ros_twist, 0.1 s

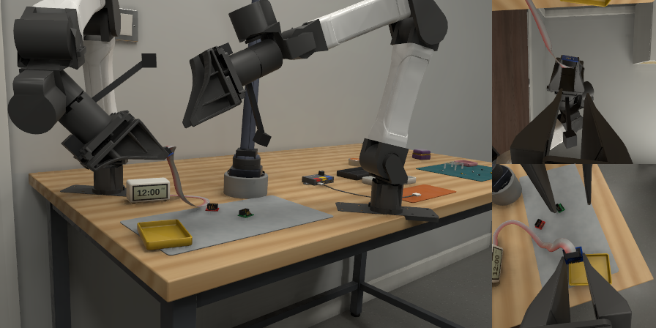R 296 -108 135, -34 60 -73, 80 59 12, 24. L 266 -60 184, 58 -71 -40, 81 56 18, 31. Camera 973 112 252, -98 -11 -18, -12 99 4

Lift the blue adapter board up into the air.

right_twist: {linear: {x: 0.000, y: 0.000, z: 0.000}, angular: {x: 0.00, y: 0.00, z: 0.00}}
right_gripper: {position: 0.014}
left_twist: {linear: {x: 0.018, y: -0.047, z: -0.066}, angular: {x: 0.11, y: 0.10, z: 0.02}}
left_gripper: {position: 0.028}
